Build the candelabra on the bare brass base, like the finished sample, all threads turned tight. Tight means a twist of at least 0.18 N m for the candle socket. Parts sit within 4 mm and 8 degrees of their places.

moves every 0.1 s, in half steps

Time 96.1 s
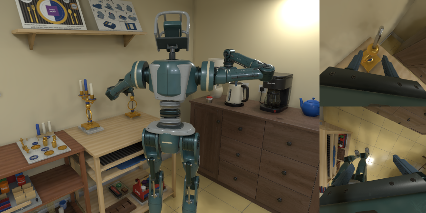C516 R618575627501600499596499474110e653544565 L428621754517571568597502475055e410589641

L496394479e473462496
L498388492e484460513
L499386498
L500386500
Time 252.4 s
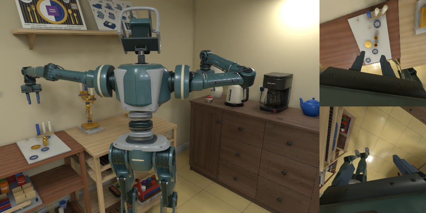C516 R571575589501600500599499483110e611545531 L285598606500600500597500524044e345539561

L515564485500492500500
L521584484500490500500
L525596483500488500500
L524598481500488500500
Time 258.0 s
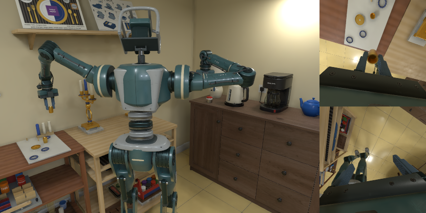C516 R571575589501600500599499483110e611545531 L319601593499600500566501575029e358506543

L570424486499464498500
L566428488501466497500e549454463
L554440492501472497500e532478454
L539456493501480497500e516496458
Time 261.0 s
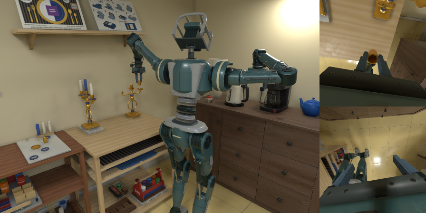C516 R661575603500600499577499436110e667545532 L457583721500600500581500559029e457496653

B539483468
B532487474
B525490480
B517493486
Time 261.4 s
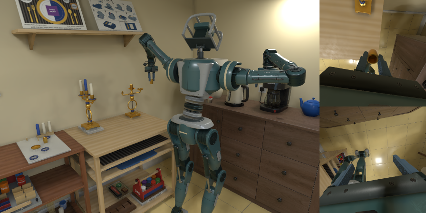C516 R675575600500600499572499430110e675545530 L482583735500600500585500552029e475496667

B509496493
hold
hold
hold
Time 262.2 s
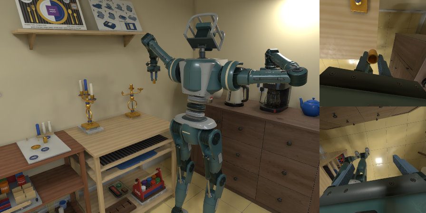C516 R677575600501600499571499429110e676545529 L485583737500600500586500551029e478496669

L487500514e485516506
L473500530e474532516
L455500548e475538531
L442500562
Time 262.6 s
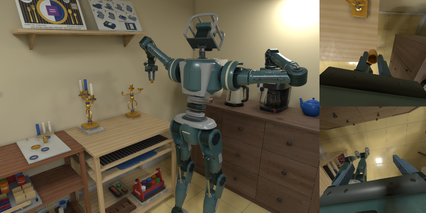C516 R677575600501600499571499429110e676545529 L478583744500600500586500551029e474501673

L434500573
L431500575
L428498578
L428500578
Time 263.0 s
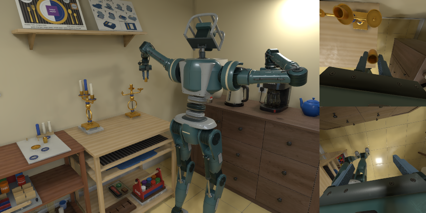C516 R677574600500600499571499429110e676545529 L463582760500600500586500551029e473510686

L432506576503502501500
L438514571
L453532556
L468550539
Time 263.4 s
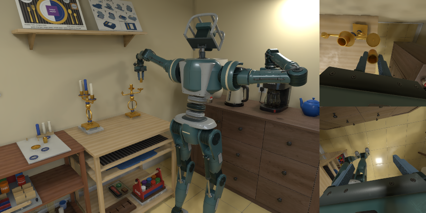C516 R677574600501600499571499429110e676545529 L452587773500600500586499550029e475524701

L481558528
L488556520500500500500
L493548513
L497536506
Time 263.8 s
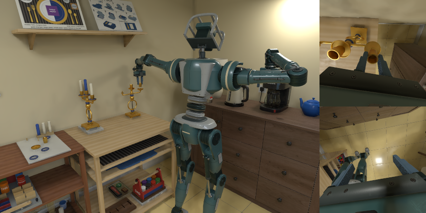C516 R677574600501600499571499429110e676545529 L449599777501600500586499550029e477535707

L499518503
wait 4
L500498500
hold
hold
hold
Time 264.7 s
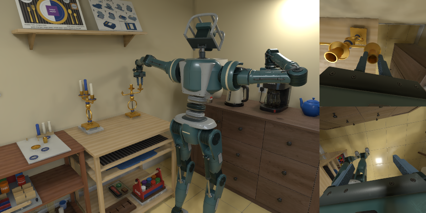C516 R677575600501600499571499429110e676545529 L449600777500600500587499550029e477536708

L499504498
L499510498
L500514500
L500514500
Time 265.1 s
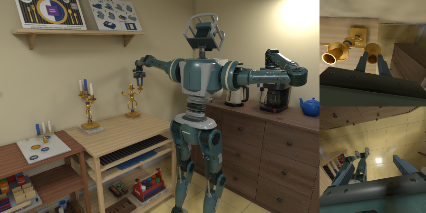C516 R677575600501600499571499429110e676545529 L449602777501600500587499550029e477537708

L500508500
hold
hold
L500502500498544501500
L500502500501586502500
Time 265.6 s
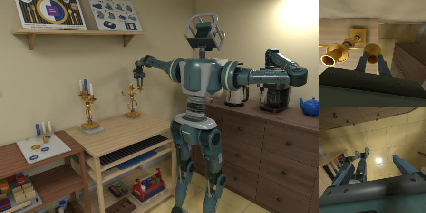C516 R677575600500600499571499429110e676545529 L449603777500600500588499548029e477537708

L500502500501604502500
L500502500500606500500
L500502500500608500500
L500502500500608500500
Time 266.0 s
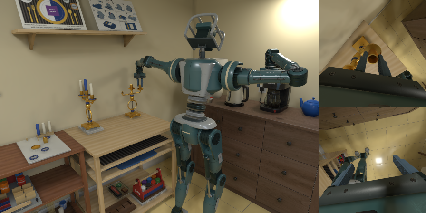C516 R677575600500600499571499429110e676545529 L449603777500600500594500465029e476538708

L499502498500606500500
L499502498500606500500
L499502498500606500500
L499502498501608502500
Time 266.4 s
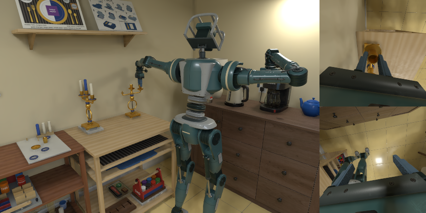C516 R677575600500600499571499429110e676545529 L449603777500600500542500409029e476538707

L499500498501608502500
L499500498500606500500
L497500499500606500500
L497500499500608500500
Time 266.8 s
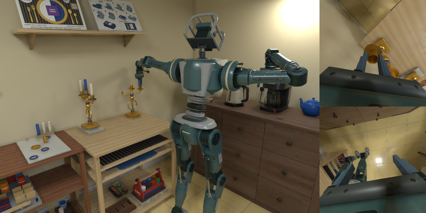C516 R677575600500600499571499429110e676545529 L449603777500600500466500406029e475539707

L497500499500608500500
L497500499500600500500
L497500499500562500500
L498500501500524500500
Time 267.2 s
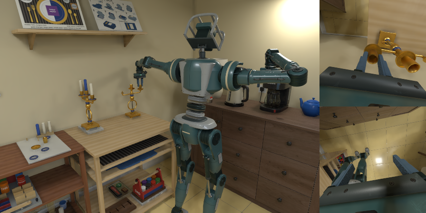C516 R677575600500600499571499429110e676545529 L449603777500600500416500446029e475539707

hold
hold
L498500501502452499510
L500500500500406500507
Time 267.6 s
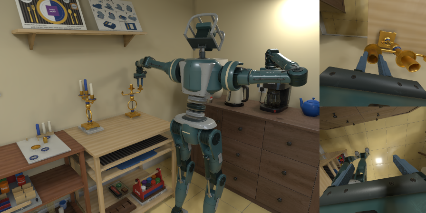C516 R677575600500600499571499429110e676545529 L449603777500600500416500446029e475539707

L500500500500386500500
L501502502500386500500
L500500500500386500500
L501500502499386498500e503504501
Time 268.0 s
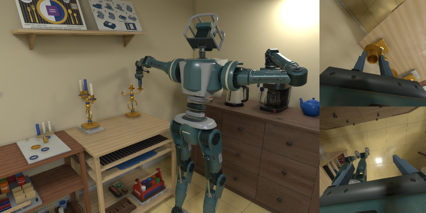C516 R677575600501600499571499429110e676545529 L449603777500600500492500400036e475538707

L501500502502386499500
L501500502500386500500
L498498501500386500500
L498500501500386500500
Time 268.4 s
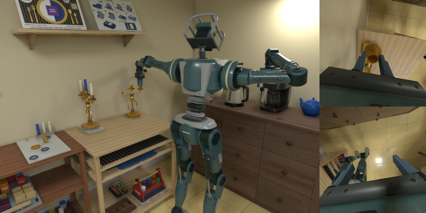C516 R677575600501600499571499429110e676545529 L449603777500600500568500427036e476538707

L498500501500386500500
L500500500499386498500
L500500500499386498500
L500500500500388500500
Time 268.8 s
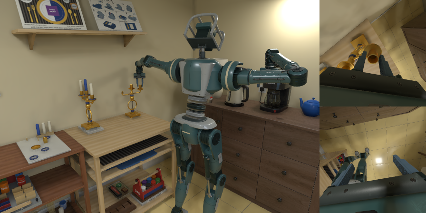C516 R677575600501600499571499429110e676545529 L449603777500600500600500491036e477537708

L500500500498388501500
L499500498498386501500e500502500
L500502500500386500500
L499502498500386500500
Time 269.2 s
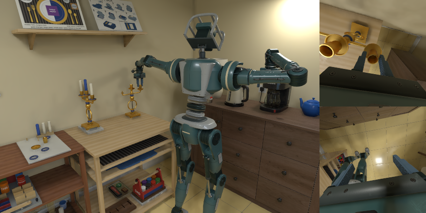C516 R677575600500600499571499429110e676545529 L449603777500600500574500567036e477537708

L499500498500386500500
L500500500500386500500
L500500500500386500500
L499500498499386498500
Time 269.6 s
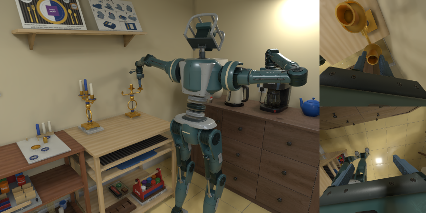C516 R677575600501600499571499429110e676545529 L449603777500600500500500600036e478535708

L499500498499388498500
L500500500500388500500
L500500500498386501500
L501500497497386499500
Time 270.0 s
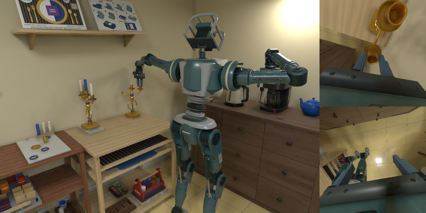C516 R677575600501600499571499429110e676545529 L449603777500600500420500560036e479534709

L502500499499386498500
L500500500500394500500
L500500500500432500500
hold
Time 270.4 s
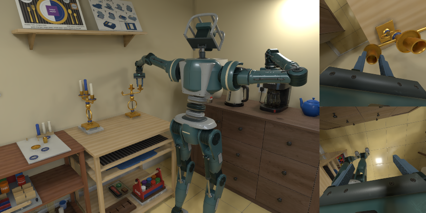C516 R677575600501600499571499429110e676545529 L449603777500600500400500497036e480533710

L500500500
hold
L500500500500508500481
L500500500500546500500
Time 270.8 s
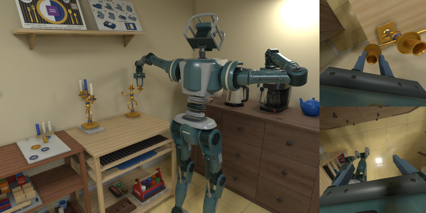C516 R677575600501600499571499429110e676545529 L449603777501600500400501494035e480533710

L500500500500586500500
L497500499501608502500
L498500501501612502500
L498500501500612500500
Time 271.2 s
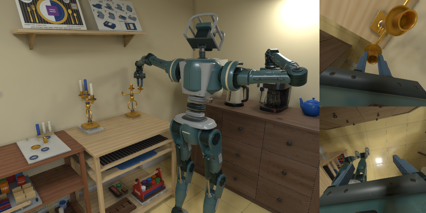C516 R677575600501600499571499429110e676545529 L449603777500600500420500560030e479534709

L498500501500612500500
L498500501502614499500
L498500501502614499500
L498500501501612502500
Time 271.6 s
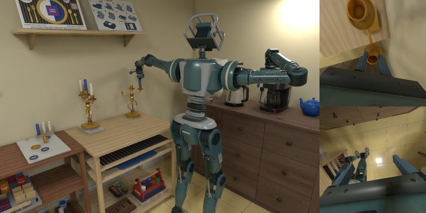C516 R677575600500600499571499429110e676545529 L449603777500600500490500600029e478536709

L498500501501612502500
L500500500502612499500
L500500500502612499500
L500500500502612499500
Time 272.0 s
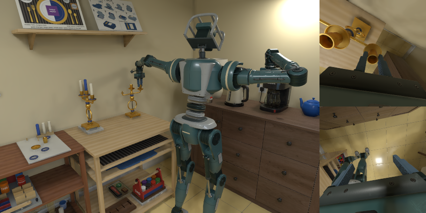C516 R677575600500600499571499429110e676545529 L449603777500600500566500575029e477536708

L500500500502612499500
L500500500502612499500
L500500500502614499500
L500500500500614500500
